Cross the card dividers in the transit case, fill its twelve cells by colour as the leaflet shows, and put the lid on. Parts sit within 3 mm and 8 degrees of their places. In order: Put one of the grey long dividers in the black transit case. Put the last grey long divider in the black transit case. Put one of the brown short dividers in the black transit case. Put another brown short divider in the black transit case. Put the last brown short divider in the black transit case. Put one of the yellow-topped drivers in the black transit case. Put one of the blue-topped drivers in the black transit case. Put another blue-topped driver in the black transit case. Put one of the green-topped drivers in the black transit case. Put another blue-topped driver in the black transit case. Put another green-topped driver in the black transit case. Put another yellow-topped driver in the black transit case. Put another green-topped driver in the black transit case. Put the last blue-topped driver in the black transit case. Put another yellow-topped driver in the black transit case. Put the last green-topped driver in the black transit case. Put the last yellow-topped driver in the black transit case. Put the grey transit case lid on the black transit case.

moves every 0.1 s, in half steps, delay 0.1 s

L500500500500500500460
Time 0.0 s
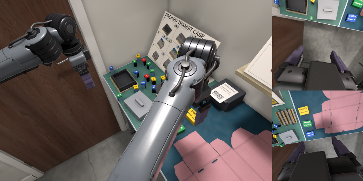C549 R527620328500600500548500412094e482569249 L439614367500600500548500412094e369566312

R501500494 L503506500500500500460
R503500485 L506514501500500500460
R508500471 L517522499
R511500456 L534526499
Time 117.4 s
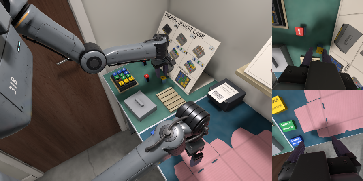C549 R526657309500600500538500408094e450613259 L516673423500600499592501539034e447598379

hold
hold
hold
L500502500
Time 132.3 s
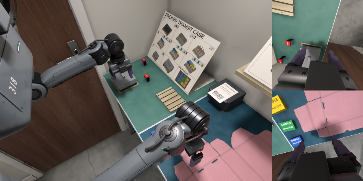C549 R525657309500600500538500408094e450613260 L465657403500600500412500452075e385611360

hold
hold
hold
hold
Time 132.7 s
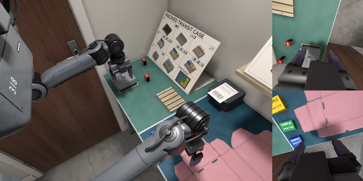C549 R525657309500600500538500408094e450613260 L465657403500600500412500452075e386611360

hold
hold
hold
hold
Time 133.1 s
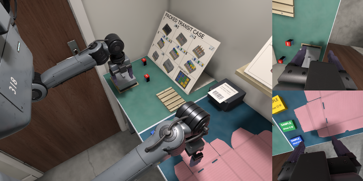C549 R525657309500600500538500408094e450613260 L465657403500600500412500452075e386611360

hold
hold
hold
hold
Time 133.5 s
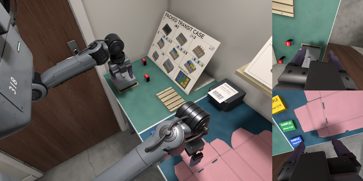C549 R525657309500600500538500408094e450613260 L465657403500600500412500452075e386611360

done
